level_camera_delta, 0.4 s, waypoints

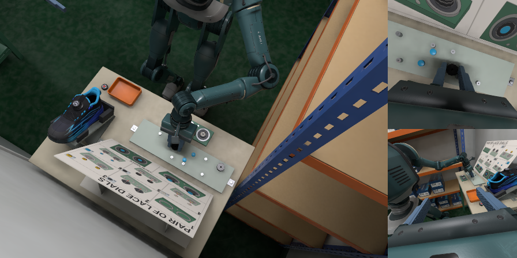R -386 768 748, 81 22 -54, -55 -2 -83, 110. L -51 988 295, -16 92 -36, -91 0 41, 28. Base. Camera 1015, 1 94 34, 100 -1 0

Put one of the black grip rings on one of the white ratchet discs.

L505468509500502500495 B500500500
